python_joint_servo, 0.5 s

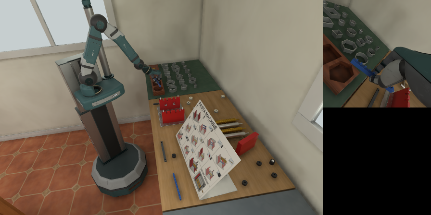R joints -75 21 132 -16 7, 165 477 159, -4 12 -99, 35 93 10, 0, tips 16 37 124, 16 54 126, 6 45 63. Torso joints 727. Base. Camera 1166 -249 865, -63 47 -62, 64 76 -8
arm.servo_j([-1.315, 0.374, 2.299, -0.281, 0.123])
arm.gripper.move(0.000)
arm.move_thumb(0.016, 0.037, 0.124)
arm.move_index(0.016, 0.054, 0.126)
arm.move_middle(0.006, 0.045, 0.063)
torso.move(0.727)
base.move(0.000, 0.000, 0.000)

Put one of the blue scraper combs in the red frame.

arm.servo_j([-1.314, 0.373, 2.301, -0.282, 0.123])
arm.move_thumb(0.018, 0.059, 0.115)
arm.move_index(0.020, 0.031, 0.116)
base.move(0.066, -0.002, -0.074)
